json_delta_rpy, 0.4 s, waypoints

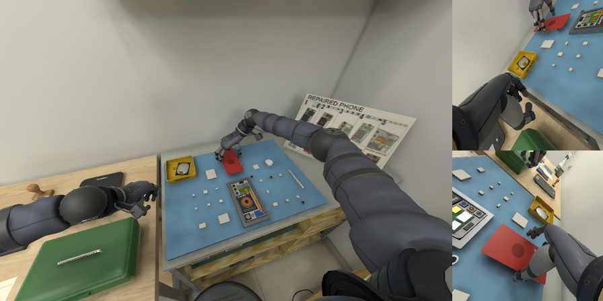R 628 -163 933, -1 1 -100, -7 100 1, 93, tips 15 -7 124, 24 101 126, 6 101 125, -10 40 66, -21 40 60. L 440 168 969, 0 0 -100, -90 43 0, 6, tips 18 -32 106, 18 -61 108, 7 -43 74, -10 -40 66, -21 -39 59. Base. Camera 130 -20 1458, 71 -18 -68, -24 -97 0

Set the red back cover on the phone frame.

{"right": {"position": {"x": 0.0, "y": 0.0, "z": -10.0}, "rotation": {"roll": 0.0, "pitch": -0.1, "yaw": 0.1}, "thumb": {"thumb_x": 0.0, "thumb_y": -0.6, "thumb_z": 0.2}, "index": {"index_x": 0.1, "index_y": 0.0, "index_z": -0.4}, "middle": {"middle_x": 0.1, "middle_y": 0.4, "middle_z": 0.1}, "ring": {"ring_x": 0.0, "ring_y": 0.0, "ring_z": -0.3}, "little": {"little_x": -0.6, "little_y": -0.3, "little_z": -0.8}}, "left": {"position": {"x": 1.0, "y": -0.1, "z": -0.1}, "rotation": {"roll": -0.1, "pitch": 0.2, "yaw": -0.8}, "thumb": {"thumb_x": 0.3, "thumb_y": -0.3, "thumb_z": 0.0}, "index": {"index_x": 0.0, "index_y": 0.1, "index_z": -0.1}, "middle": {"middle_x": 0.0, "middle_y": -0.4, "middle_z": -0.4}, "ring": {"ring_x": -0.1, "ring_y": -0.2, "ring_z": -0.5}, "little": {"little_x": 0.4, "little_y": 0.1, "little_z": 0.1}}}
